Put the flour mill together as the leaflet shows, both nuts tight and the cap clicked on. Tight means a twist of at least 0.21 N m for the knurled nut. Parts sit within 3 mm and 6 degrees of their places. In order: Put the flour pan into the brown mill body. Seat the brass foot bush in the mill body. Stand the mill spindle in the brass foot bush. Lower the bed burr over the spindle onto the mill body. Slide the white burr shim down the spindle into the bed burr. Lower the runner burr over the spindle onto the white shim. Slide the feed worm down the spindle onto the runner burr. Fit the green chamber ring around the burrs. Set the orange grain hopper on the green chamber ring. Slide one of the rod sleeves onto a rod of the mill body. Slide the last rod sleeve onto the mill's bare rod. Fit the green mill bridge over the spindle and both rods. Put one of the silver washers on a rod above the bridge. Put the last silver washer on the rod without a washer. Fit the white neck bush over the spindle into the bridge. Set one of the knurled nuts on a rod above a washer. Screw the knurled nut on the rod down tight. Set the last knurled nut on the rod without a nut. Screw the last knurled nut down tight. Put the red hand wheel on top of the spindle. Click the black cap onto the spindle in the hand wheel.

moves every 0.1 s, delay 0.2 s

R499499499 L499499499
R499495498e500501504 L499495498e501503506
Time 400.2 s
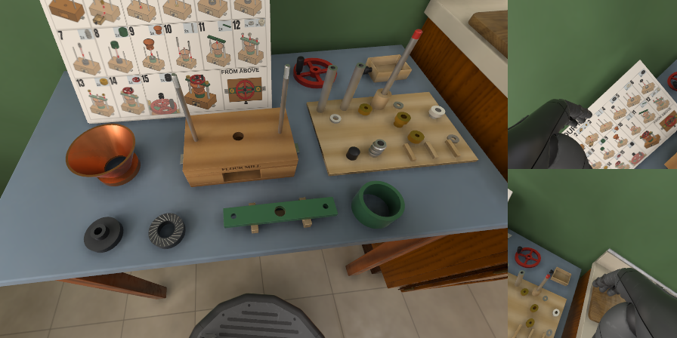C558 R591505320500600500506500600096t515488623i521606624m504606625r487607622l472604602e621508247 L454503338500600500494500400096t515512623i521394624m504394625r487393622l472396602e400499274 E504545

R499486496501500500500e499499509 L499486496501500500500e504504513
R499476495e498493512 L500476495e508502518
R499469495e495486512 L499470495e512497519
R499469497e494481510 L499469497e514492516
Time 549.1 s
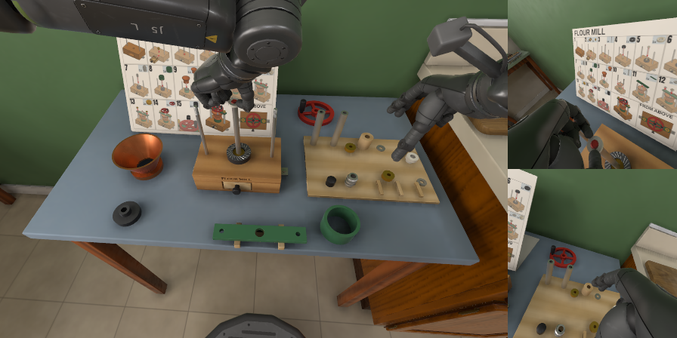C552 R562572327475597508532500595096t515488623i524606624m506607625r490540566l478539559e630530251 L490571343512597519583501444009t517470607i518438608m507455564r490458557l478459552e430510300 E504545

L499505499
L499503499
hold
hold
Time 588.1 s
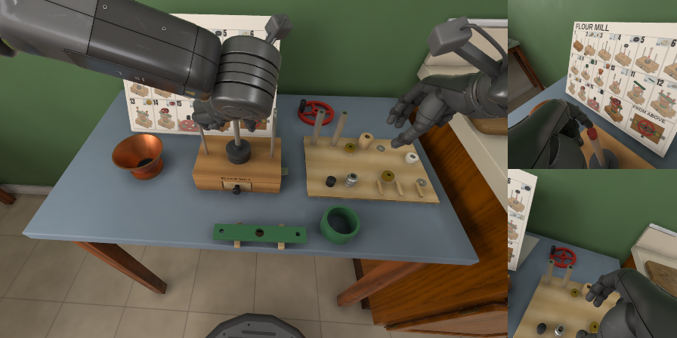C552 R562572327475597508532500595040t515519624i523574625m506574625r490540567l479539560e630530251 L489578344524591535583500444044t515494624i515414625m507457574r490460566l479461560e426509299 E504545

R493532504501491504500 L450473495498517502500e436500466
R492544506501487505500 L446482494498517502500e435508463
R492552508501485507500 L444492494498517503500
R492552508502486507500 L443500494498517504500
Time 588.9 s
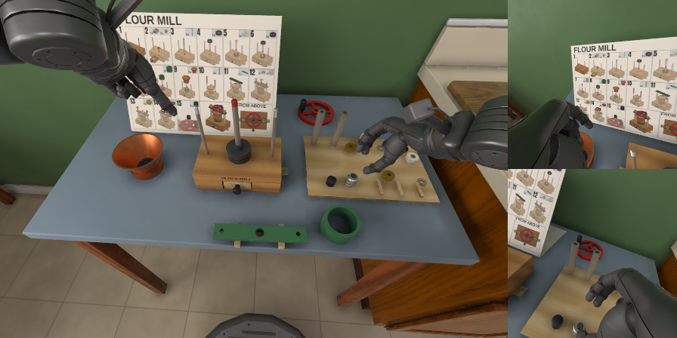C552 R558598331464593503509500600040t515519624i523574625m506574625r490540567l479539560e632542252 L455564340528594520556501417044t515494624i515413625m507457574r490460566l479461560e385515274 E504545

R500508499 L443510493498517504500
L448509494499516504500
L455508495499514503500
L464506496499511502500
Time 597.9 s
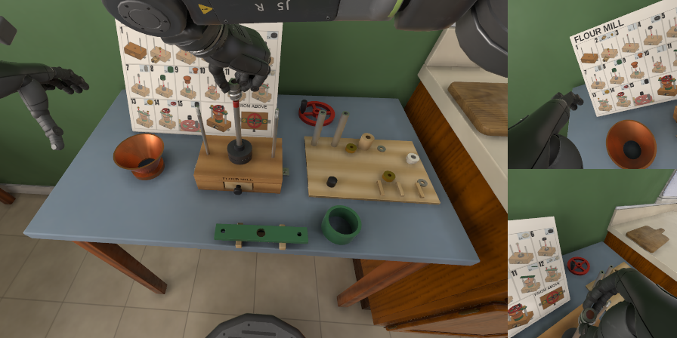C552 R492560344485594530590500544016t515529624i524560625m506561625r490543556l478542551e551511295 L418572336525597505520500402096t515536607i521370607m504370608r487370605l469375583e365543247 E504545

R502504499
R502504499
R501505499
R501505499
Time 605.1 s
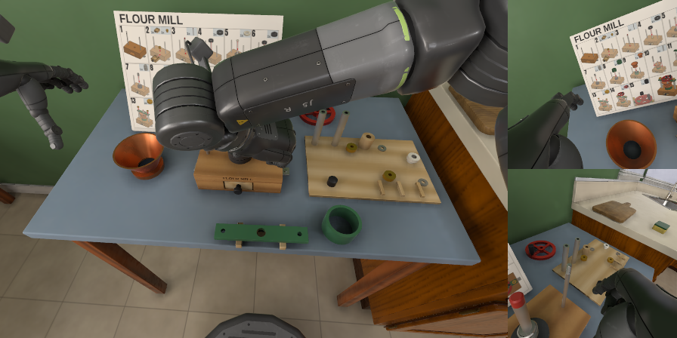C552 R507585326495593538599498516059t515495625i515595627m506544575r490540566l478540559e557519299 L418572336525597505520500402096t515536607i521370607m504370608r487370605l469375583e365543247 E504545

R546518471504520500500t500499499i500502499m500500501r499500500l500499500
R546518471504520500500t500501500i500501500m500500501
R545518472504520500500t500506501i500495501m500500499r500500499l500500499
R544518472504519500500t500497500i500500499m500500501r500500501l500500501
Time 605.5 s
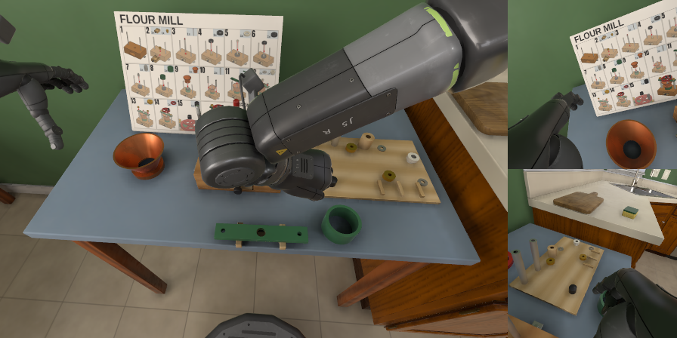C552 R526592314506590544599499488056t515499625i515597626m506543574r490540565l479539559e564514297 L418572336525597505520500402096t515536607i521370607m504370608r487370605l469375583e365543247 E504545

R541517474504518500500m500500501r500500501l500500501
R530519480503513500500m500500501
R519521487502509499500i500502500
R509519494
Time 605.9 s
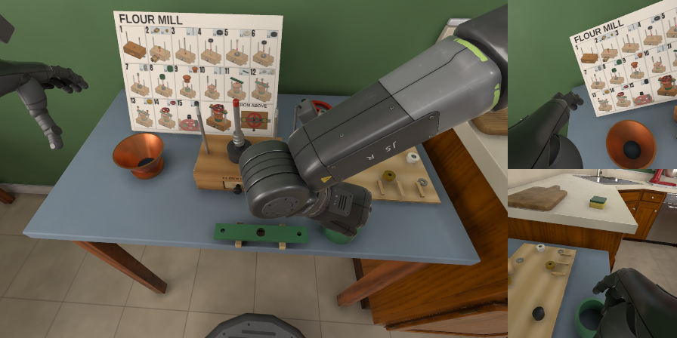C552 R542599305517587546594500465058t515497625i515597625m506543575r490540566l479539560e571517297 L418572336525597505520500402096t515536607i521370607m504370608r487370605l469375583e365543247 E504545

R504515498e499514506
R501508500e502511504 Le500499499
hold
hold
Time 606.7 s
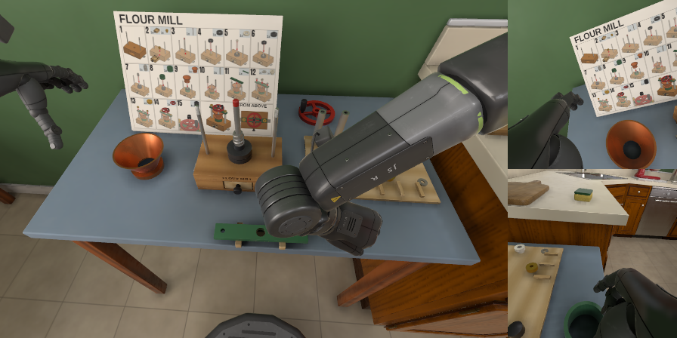C552 R545606303520587546592500460060t515496625i515598626m506543575r490540566l478539560e572523299 L418572336525597505520500402096t515536607i521370607m504370608r487370605l469375583e365543247 E504545

R500500499
hold
hold
R501499500
hold
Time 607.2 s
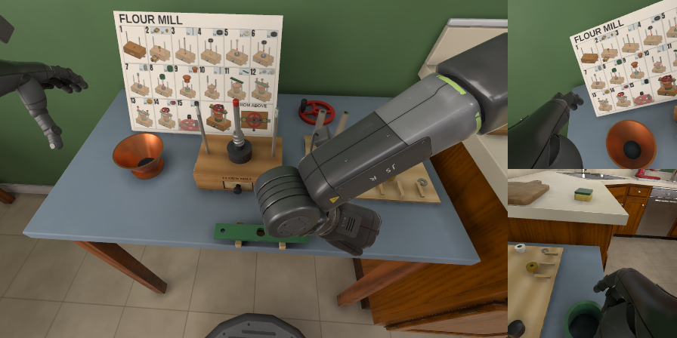C552 R545606303520586546592500460060t515496625i515598626m506544575r490540566l478539560e571523300 L418572336525597505520500402096t515536607i521370607m504370608r487370605l469375583e365543247 E504545

hold
R501506499t500501500i500499500
R501513499t500507501i500493501m500500498r500500498l501500498
R501518500t500501500i500499500m500500499r500501500l501500500
R501515500t500506501i500494501m500500499r500500499l500500499
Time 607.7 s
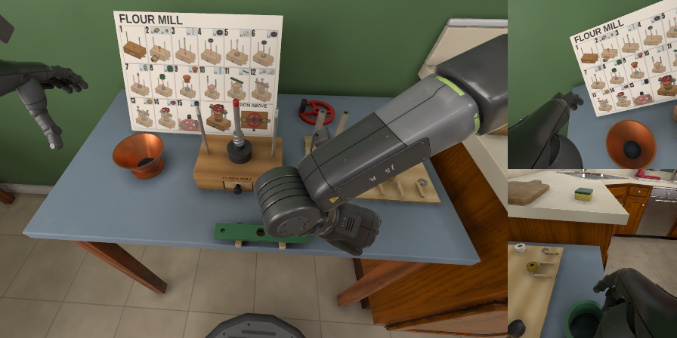C552 R545608303520587546592500460059t515497625i515597626m506544574r490540566l478539560e571523300 L418572336525597505520500402096t515536607i521370607m504370608r487370605l469375583e365543247 E504545

R501509500500500501500t500497499i500503499m500500501r500500501l500500501
hold
R501500499
Rt500501500i500499500
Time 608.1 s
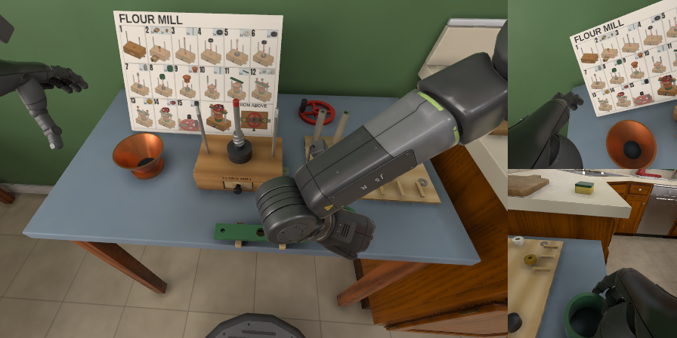C552 R545613303520587546592500460054t515500625i515594626m506543574r490540566l479539559e570528301 L418572336525597505520500402096t515536607i521370607m504370608r487370605l469375583e365543247 E504545

Rt500505500i500495500
hold
Rt500504500i500496500
Rt500504500i500495500
Rt500504500i500495500
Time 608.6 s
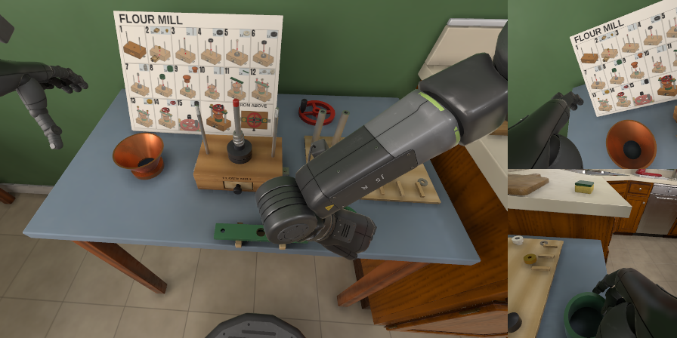C552 R545613303520587546592500460048t515503625i515590625m506544574r490540566l479539560e570528301 L418572336525597505520500402096t515536607i521370607m504370608r487370605l469375583e365543247 E504545

Rt500504500i500495500
Ri500497500
Rt500511500i500489500m500500498r500500498l500500498
Rt501518499i501481499m500500497r500500497l501500497
Rt501521499i502479499m500500497r500500497
Rt501522498i502478498m500500497r500500497l501501497
Rm500500497r500500497
Rm500500497r500500497l500500498
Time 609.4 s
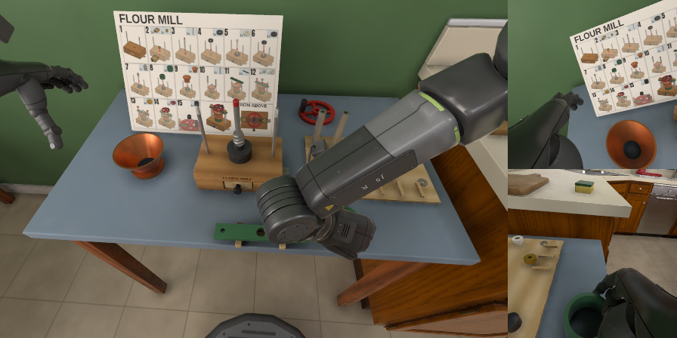C552 R545613303520587546592500460044t515506624i515587625m506544570r490540562l479540556e570528301 L418572336525597505520500402096t515536607i521370607m504370608r487370605l469375583e365543247 E504545

Rm500500497r500500497l500500498
hold
R501495499m500500497r500501497l500501498
R501489499
R498480501500499500500m500500497l500501498
R493473504500496500500
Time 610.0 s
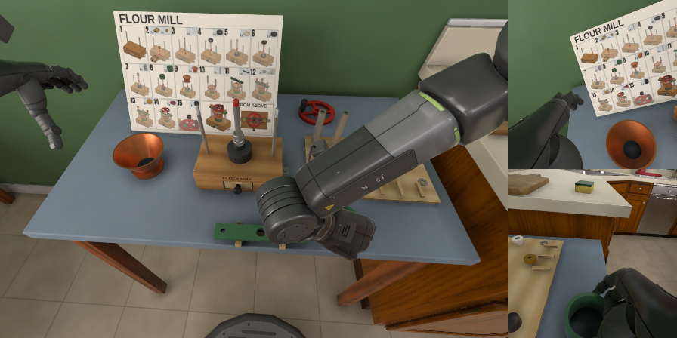C552 R545613303520587546592500460044t515506624i515587625m506544566r490540559l479540553e570528301 L418572336525597505520500402096t515536607i521370607m504370608r487370605l469375583e365543247 E504545

R484467510500491500500m500501498r500501499l500501499
R475463516500486500500
R468460520501483500500
R466459522501482500500r499502499
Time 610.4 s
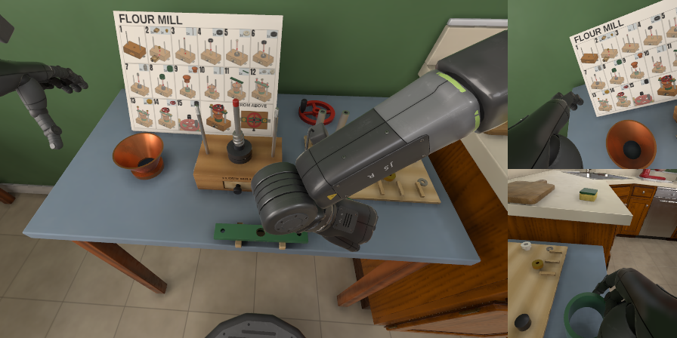C552 R542604305517587546594500465044t515506624i515587625m506544563r490541557l478541551e571522299 L418572336525597505520500402096t515536607i521370607m504370608r487370605l469375583e365543247 E504545

R465458522501481500500e483466485
R466458523500481500500e484464482
R465458523501480500500e485467482
R466459523501481500500
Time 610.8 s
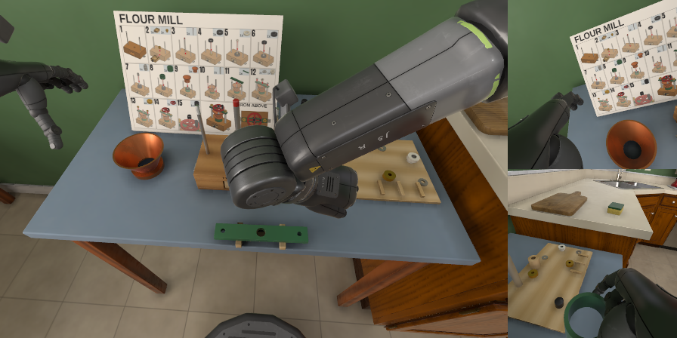C552 R527588314505587549599500490045t515506624i515587625m506545562r490543556l478542551e564508293 L418572336525597505520500402096t515536607i521370607m504370608r487370605l469375583e365542247 E504545

R466459523501481500500
R466458523500481500500
R465458523500480500500
R465457523501480501500
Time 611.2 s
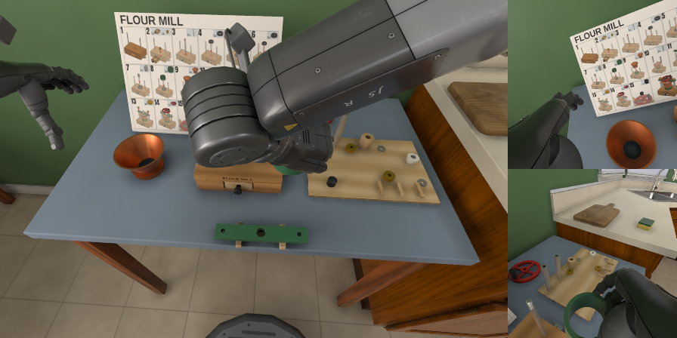C552 R515575322495587550599500511045t515506624i515587625m506545562r490543556l478542551e562503290 L418572336525597505520500402096t515536607i521370607m504370608r487370605l469375583e365543247 E504545

R468463523501483501500
R471470524501486500500
R476482524500490500500
R481494525501494500500
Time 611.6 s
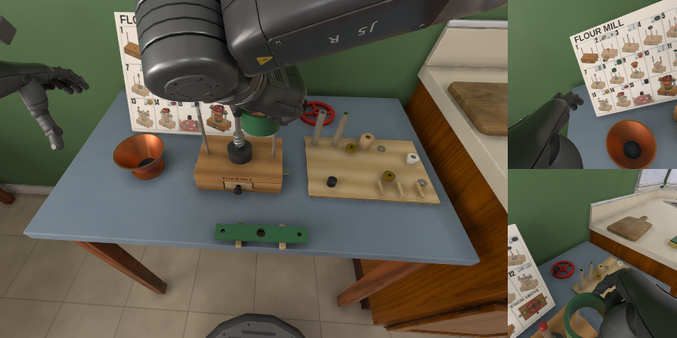C552 R500558332481587546593500537045t515506624i515587625m506545562r490543556l478542551e559499288 L418572336525597505520500402096t515536607i521370607m504370608r487370605l469375583e365543247 E504545

R486502523501497501500
R492505518
R496503510
hold
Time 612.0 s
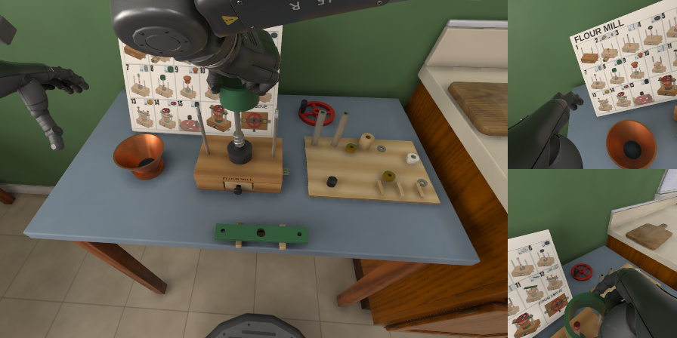C552 R493556341478587545590500544045t515506624i515587625m506545562r490543556l478542551e555501289 L418572336525597505520500402096t515536607i521370607m504370608r487370605l469375583e365543247 E504545

hold
R501499499
R501499499
R501500499t502522498
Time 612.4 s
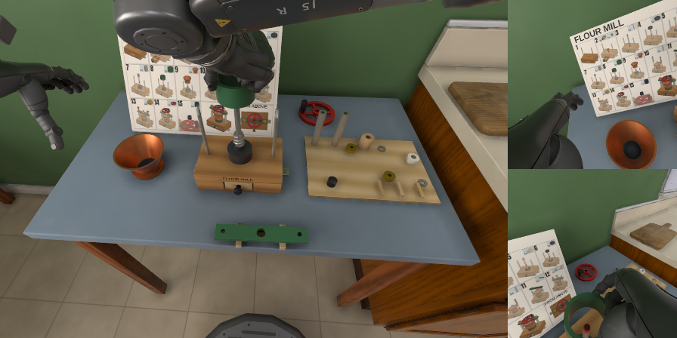C552 R492557343478587545590500544045t515506624i515587625m506545562r490543556l478542551e554503290 L418572336525597505520500402096t515536607i521370607m504370608r487370605l469375583e365542247 E504545

R501504499499500500500
R501511499
R501520499499500500500e499515510
R501527498e500520513
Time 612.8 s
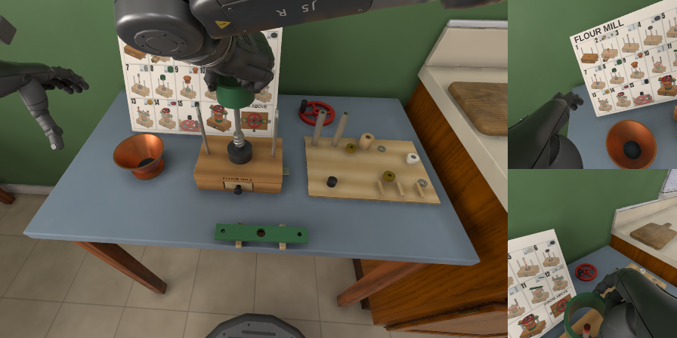C552 R492558344478587545590500544045t515506624i515587625m506545562r490543556l478542551e554503290 L418572336525597505520500402096t515536607i521370607m504370608r487370605l469375583e365542247 E504545

R501530498e499521513
R501531499e499524514
R501531499e500528515
R501532499e501533516
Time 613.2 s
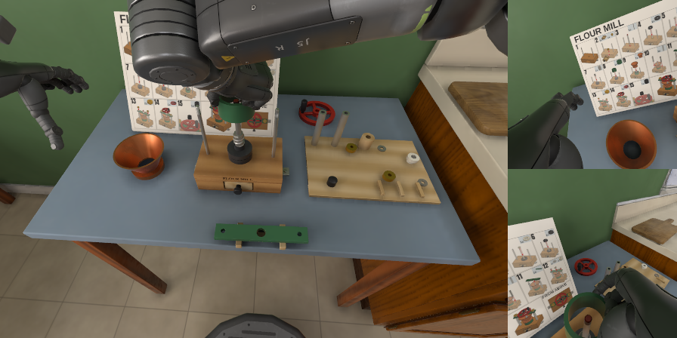C552 R492569343478587544590501544045t515506624i515587625m506545562r490543556l478542551e554511295 L418572336525597505520500402096t515536607i521370607m504370608r487370605l469375583e365542247 E504545

R501531499e500532514
R501529499e499530512
R501524498e499523508
R501520498e499521507
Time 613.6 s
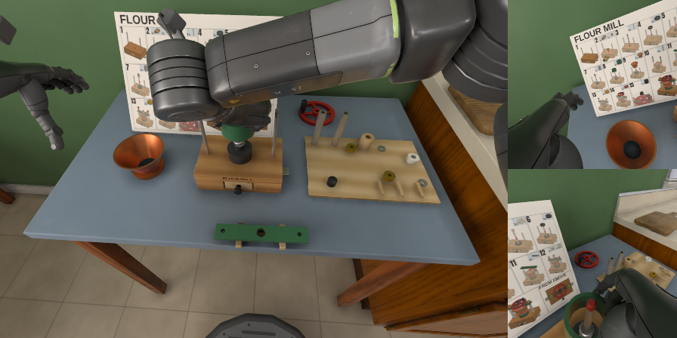C552 R492580344478587544590501544045t515506624i515587625m506545562r490543556l478542551e554520300 L418572336525597505520500402096t515536607i521370607m504370608r487370605l469375583e365542247 E504545

R501514498e499517505
R501511499e500514504
R501505499e499508502
hold
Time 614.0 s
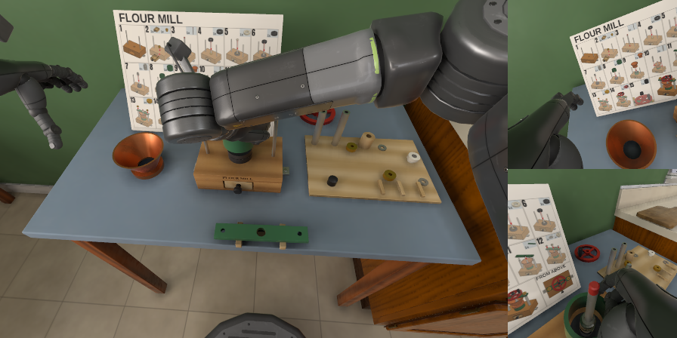C552 R492588343478587544590500544045t515506624i515587625m506545562r490543556l478542551e555529303 L418572336525597505520500402096t515536607i521370607m504370608r487370605l469375583e365542246 E504545

hold
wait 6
R501499499499500500500
R501501499499500499500
R501502499
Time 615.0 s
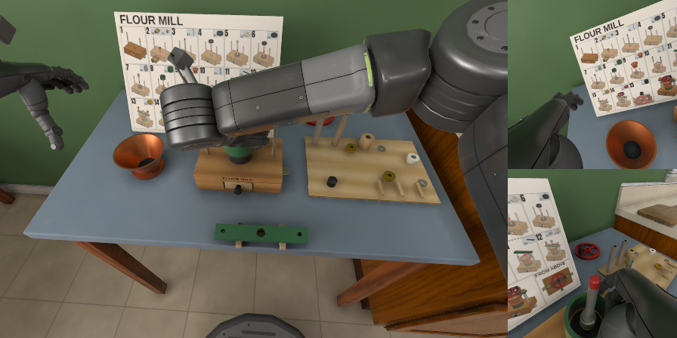C552 R492590343478587544590501544045t515506624i515587625m506545562r490543556l478542551e555531303 L418572336525597505520500402096t515536607i521370607m504370608r487370605l469375583e365543247 E504545

R501503498e498508502
R501503498e500509502
R501504498
R501504499
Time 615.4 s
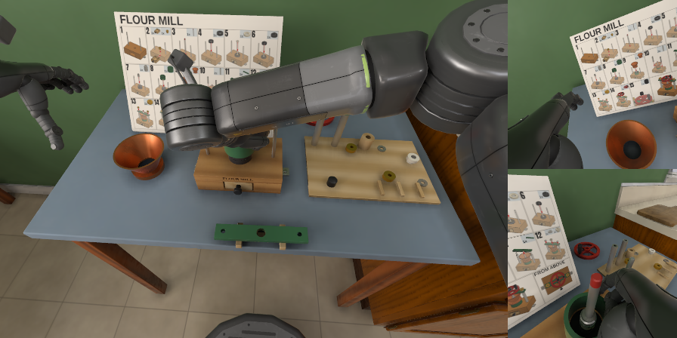C552 R492591343479588543590500544045t515506624i515587625m506545562r490543556l478542551e554532303 L418572336525597505520500402096t515536607i521370607m504370608r487370605l469375583e365543247 E504545

R501505499
R501505499
R501504499
R501503498
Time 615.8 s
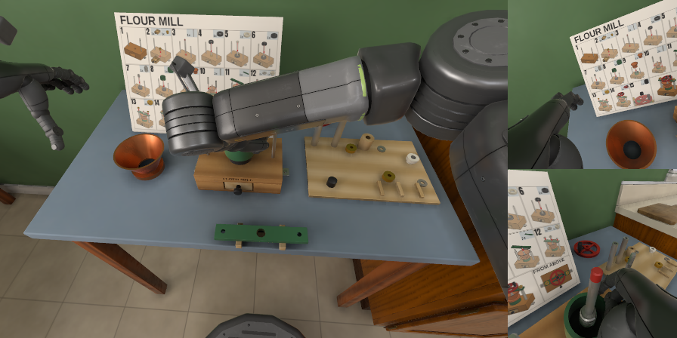C552 R492594343479588543590500544045t515506624i515587625m506545562r490543556l478542551e554535304 L418572336525597505520500402096t515536607i521370607m504370608r487370605l469375583e365543247 E504545

R501503498e500509502
R501503499e500510502
R501505499
R501504500500500500500
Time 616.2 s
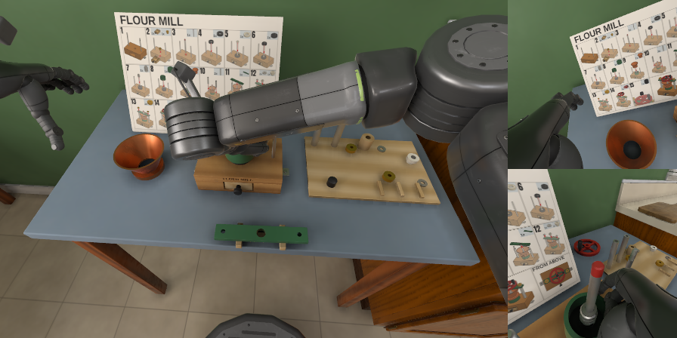C552 R492595343479588543590500544045t515506624i515587625m506545562r490543556l478542551e555537305 L418572336525597505520500402096t515536607i521370607m504370608r487370605l469375583e365543247 E504545

R501505498
R501503499
hold
hold
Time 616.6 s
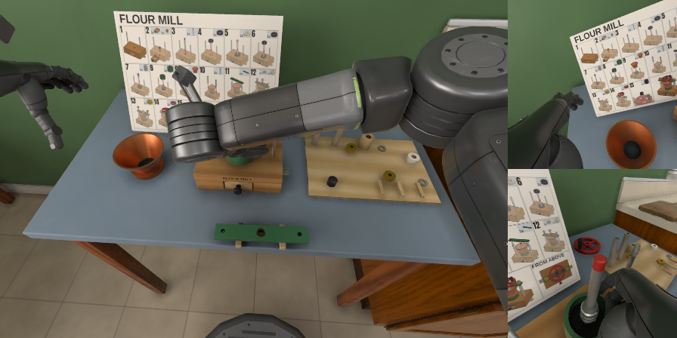C552 R492597343479588543590500544045t515506624i515587625m506545562r490543556l478542551e554538305 L418572336525597505520500402096t515536607i521370607m504370608r487370605l469375583e365542247 E504545

hold
Rt500516499i501484499 Lt500497503i500503503m500502503r500503503l501503503
Rt500505500i500495500 Lt500495505i500508507m500508507r500505504l502504505
Rt500499500i500501500 Li500505504m500505504r500505504
Rt500499500i500501500 Lt500497503i500505504m500506504r500505504l501502503
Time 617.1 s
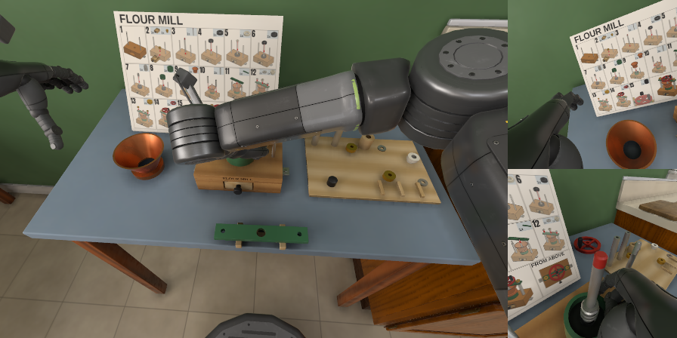C552 R492598343479588543590500544045t515506624i515587625m506545562r490543556l478542551e554538305 L418572336525597505520500402096t515534608i521372609m504371610r487371606l470377585e365542247 E504545

Rt500499500i500502500 Lt500498502i500504503m500504503r500505504l501504504
Rt500498500i500502500 Lt500497502l501504504
Rt500495500i500505500m500500502r500499501l500499501 Lt500497502
Rt500495500i500505500m500499506r500499502l500500503 Li501500500
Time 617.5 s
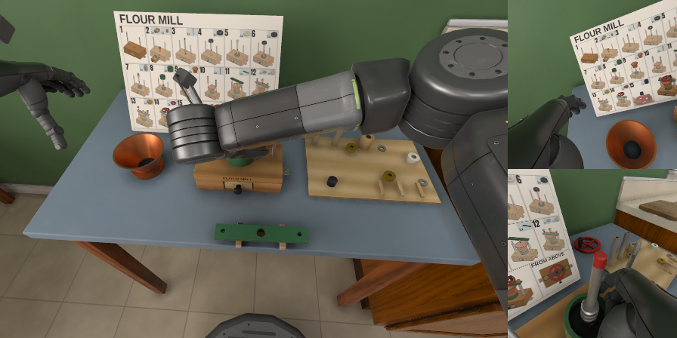C552 R492598343479588543590500544048t515504624i515589625m506545562r490543556l478542551e554538305 L418572336525597505520500402096t515530613i521379614m504379616r488378612l471381590e365543247 E504545

Rm500498507r500498506l500499504 Lt500497501i500503501m500502500
Rm500499507r500499504 Lt500499500i500500501m500500501
Rm500500506r501497504l501498505 Lt500497501i500501501m500501501
Rr500498503l501498503 Lt500501500i500499500m500499500
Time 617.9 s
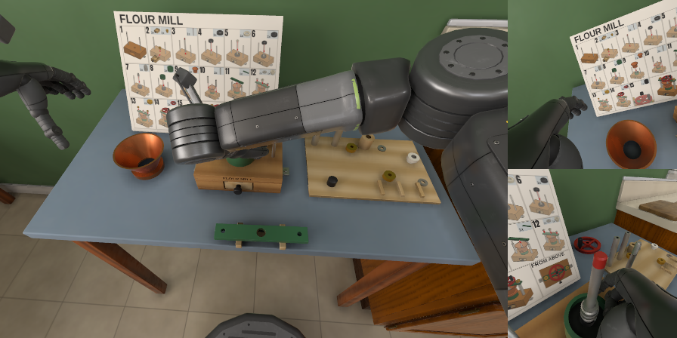C552 R492598343479588543590500544055t515499624i515594625m506543569r490541560l478541554e554538305 L418572336525597505520500402096t515526615i521382616m504381616r488379613l472383592e365542247 E504545

Rr500499503l501499503
Li500499499
R501498499
R501492499r500501501l500500501
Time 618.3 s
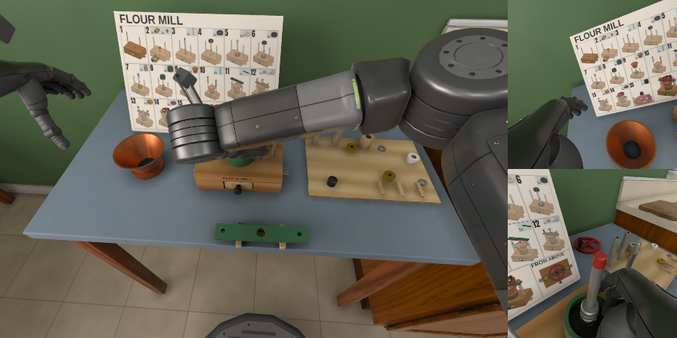C552 R492598343479588543590500544055t515499624i515594625m506543574r490539564l479539559e554538305 L418572336525597505520500402096t515526615i521381616m504380617r488379613l472383592e365542247 E504545

R501483499r500501501
R501471499r500501501
R501462499e501473494
R501456499r500500501e500464491
R501454499e499464489
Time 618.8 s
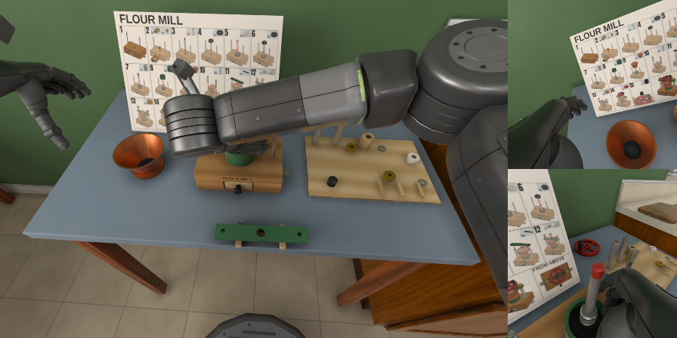C552 R492593343479588543590500544055t515499624i515594625m506543574r490540565l478539560e555535304 L418572336525597505520500402096t515526615i521380615m504379617r488379613l472383592e365542247 E504545

R501455499e498462487
R502454499e499464486
R504457499500499500500
R507462499499498500500 L502499499
